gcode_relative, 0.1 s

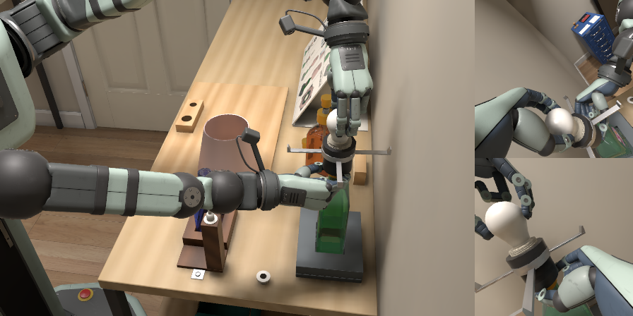R 663 244 987, 25 95 -21, 97 -26 -1, 16, tips 13 20 104, 13 58 105, 6 38 52, -9 37 47. L 662 246 1091, 0 0 -100, -54 84 0, 36, tips 13 -15 104, 20 -63 105, 4 -64 105, -8 -35 48. Base. Camera 829 -372 1545, -38 67 -64, 89 46 -5

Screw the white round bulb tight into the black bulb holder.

T1 G91 G1 X0.0 Y0.0 Z0.0 A0.0 B0.0 C0.0 S0.3
T1 M100 (thumb) 0.0 2.5 -1.5
T1 M100 (index) 0.6 -2.5 -1.9
T2 G91 G1 X0.0 Y0.0 Z0.0 A0.0 B-0.1 C-0.5 S21.3
